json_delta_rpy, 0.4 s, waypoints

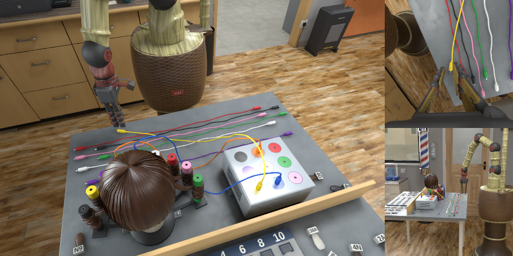R 376 -259 65, -1 -2 -100, 97 -24 0, 22. Base. Camera 1037 -116 674, -66 14 -74, 23 97 -2

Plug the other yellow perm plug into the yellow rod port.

{"arm": {"position": {"x": 11.4, "y": 4.7, "z": -33.8}, "rotation": {"roll": -0.4, "pitch": -0.1, "yaw": -10.0}}}
